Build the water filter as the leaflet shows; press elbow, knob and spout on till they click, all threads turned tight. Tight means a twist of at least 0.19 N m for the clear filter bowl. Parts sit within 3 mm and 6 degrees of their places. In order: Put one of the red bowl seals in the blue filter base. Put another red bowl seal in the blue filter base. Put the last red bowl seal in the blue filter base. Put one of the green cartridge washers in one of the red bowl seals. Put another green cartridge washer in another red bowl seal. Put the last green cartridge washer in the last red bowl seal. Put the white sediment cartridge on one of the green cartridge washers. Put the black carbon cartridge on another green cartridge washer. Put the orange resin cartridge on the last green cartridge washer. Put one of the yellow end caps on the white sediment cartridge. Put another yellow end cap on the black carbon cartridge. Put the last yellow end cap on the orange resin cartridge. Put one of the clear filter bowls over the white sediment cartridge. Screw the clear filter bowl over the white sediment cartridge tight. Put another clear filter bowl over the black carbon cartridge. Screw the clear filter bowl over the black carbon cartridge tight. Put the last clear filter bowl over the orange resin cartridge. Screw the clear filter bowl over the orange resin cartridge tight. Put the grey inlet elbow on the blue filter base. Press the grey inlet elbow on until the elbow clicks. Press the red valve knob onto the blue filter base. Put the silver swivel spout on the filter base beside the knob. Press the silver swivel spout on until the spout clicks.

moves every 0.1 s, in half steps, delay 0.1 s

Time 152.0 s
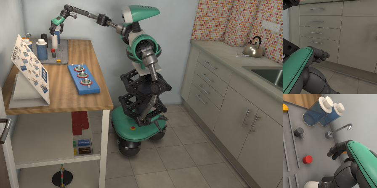C528 R341634734481597512444500417064t515508624i524586626m506586625r490540566l479539560e426611796 L580775642583555491460549422096t515512623i521394624m504394625r487393622l472396602e551685628

R456506568505506504500
R474524540
R490524515
hold
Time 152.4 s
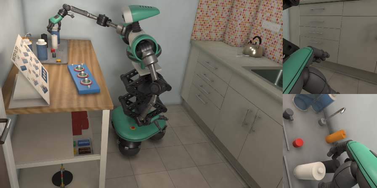C528 R333636747480597515441500419064t515508624i524586626m506586625r490540566l479539560e426612796 L580775642583555491460549423096t515512623i521394624m504394625r487393622l472396602e551685628

hold
hold
hold
R500512500
R500524500
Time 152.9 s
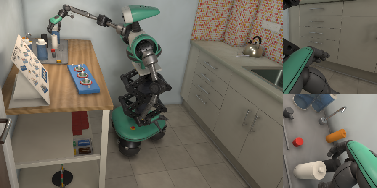C528 R333637747479597515441500419064t515508624i524586626m506586625r490540566l479539560e426613796 L580775642583555491459549423096t515512623i521394624m504394625r487393622l472396602e551685628

R501540502499500503500
R501546502t500503500i500498500m500497500
R500550500t500505500i500496500m500495500
R500548500t500505500i500496500m500495500e499512507
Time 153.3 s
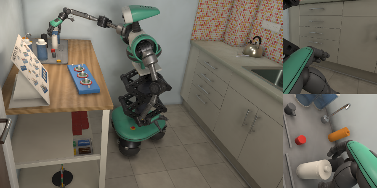C528 R333643747478596515441499419063t515508624i524586626m506586625r490540566l479539560e427616799 L580775642583555491459549423096t515512623i521394624m504394625r487393622l472396602e551685628

R500532500t500505500i500495500m500495500
Rt500504500i500495500m500495500
Rt499504500i500495500m500495500
Rt499504500i500495500m500495500
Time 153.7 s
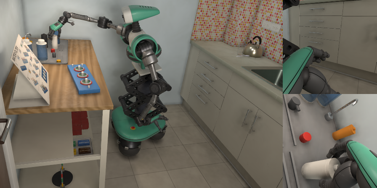C528 R333650747478596515441499419051t516514624i524580626m506579625r490540566l479539560e427618800 L579775642583555491459549423096t515512623i521394624m504394625r487393622l472396602e551685628

Rt500504500i500495500m500495500
Rt500504500i500495500m500498500
Rt500499500i500495500m500501500
Rt500501500i500499500m500499500
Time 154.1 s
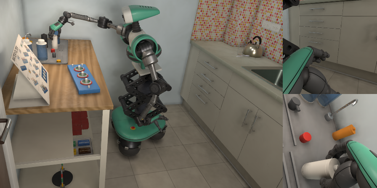C528 R333650747478596515441499419043t515516624i524575626m506575626r490540566l479539560e427618800 L580775642583555491460549423096t515512623i521394624m504394625r487393622l472396602e551685628

Rt501509499i500496499m500494499r500500499l500500499
Rt502519497i499493499m500491498r500500497l500500497
Rt502524495i499490498m500489497l501500497
R502490495t501522495r500500497
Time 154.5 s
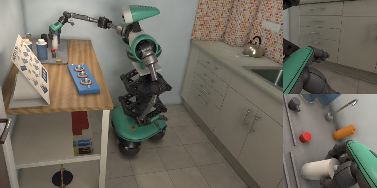C528 R333650747478596515441499419041t515517624i524573625m506574625r490540565l479539559e427618800 L580775642583555491459549423096t515512623i521394624m504394625r487393622l472396602e551685628

R507470487500498500500t501523495i499488497m500488496r500500497l501501497
R519452464500494500500t501522495
R533446433500488500500r500500497
R546444410500484500500r500500497l500500498
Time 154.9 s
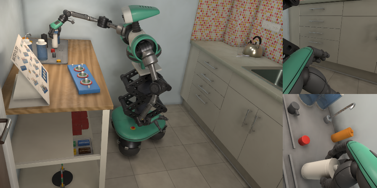C528 R334645744478596515443499418040t515518624i524573625m507574625r490540561l479540555e427616799 L579775642583555491459549422096t515512623i521394624m504394625r487393622l472396602e551685628

R551444403500484500500e492468470
R552448402500484500500r500501497l500500498
R552454402499484498500
R551462400499482498500
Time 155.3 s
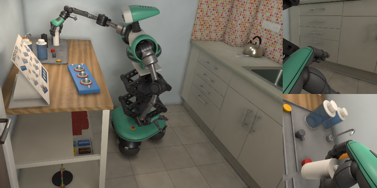C528 R342636728477596513451500413040t515518624i524572625m507574625r490540559l479540553e425611793 L579775642583555491459549423096t515512623i521394624m504394625r487393622l472396602e551685628

R552468397500482500500t502523495r499501499l500501499
R554474396500482500500e489482449
R556480395500482500500e494480448
R556490395499482498500r500502499l500501499e494484444
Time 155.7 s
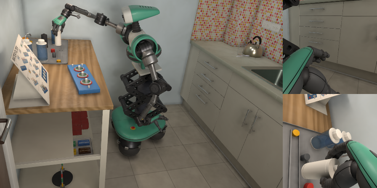C528 R354628705475596510463500407040t515518624i524572625m507574625r490541557l479541552e423607784 L579775642583555491459549423096t515512623i521394624m504394625r487393622l472396602e551685628

R557492394498480501500
R556500395500482500500
R555500393500482500500
R555500393499482498500e501496428
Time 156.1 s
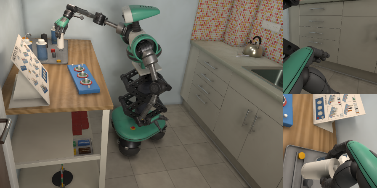C528 R364627686474596507474500403040t515518624i524572625m507574625r490543556l478542551e421605772 L580775642583555491460548422096t515512623i521394624m504394625r487393622l472396602e551685628

R556500395498480501500e504492426
R556500395498482501500e510492423
R556498395498482501500e514494414
R550500405500484500500e519502423
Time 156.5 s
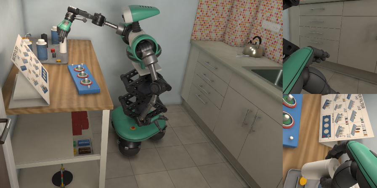C528 R375627662474597503488500401040t515518624i524572625m507574625r490543556l478542551e422604756 L579775642583555491459548423096t515512623i521394624m504394625r487393622l472396602e551685628

R540498425500486500500e519500436
R526500453500492500500
hold
R503496496
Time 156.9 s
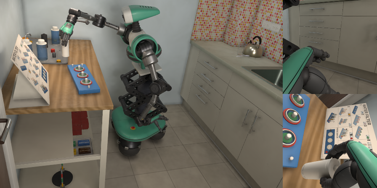C528 R383627646474597501497500400040t515518624i524572625m507574625r490543556l478542551e426604743 L580775642583555491459549423096t515512623i521394624m504394625r487393622l472396602e551685628

R501498502498500501500
hold
hold
B500500501
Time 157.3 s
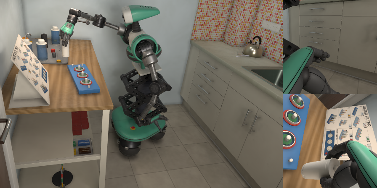C528 R384627646474596500497499400040t515518624i524572625m507574625r490543556l478542551e426603743 L580775642583555491459549423096t515512623i521394624m504394625r487393622l472396602e551685628

B500501508
B501504522
B502506540
B503509555
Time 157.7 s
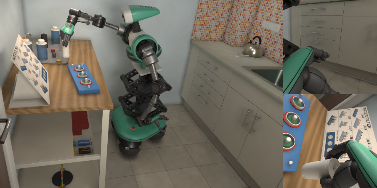C528 R385627644474596500499499400040t515518624i524572625m507574625r490543556l478542551e425604740 L580775643583554492461548422096t515512623i521394624m504394625r487393622l472396602e553685628

B503510566
B504512572
B504512575
B504512574
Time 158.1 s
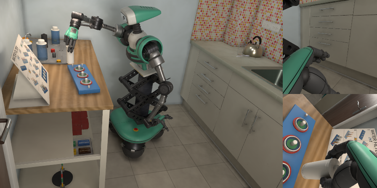C528 R401627614474597495517499401040t515518624i524572625m507574625r490543556l478542551e423604718 L594775649584555507475549416096t515512623i521394624m504394625r487393622l472396602e568685630

B503510569
B502509559
B502507545
B501505528
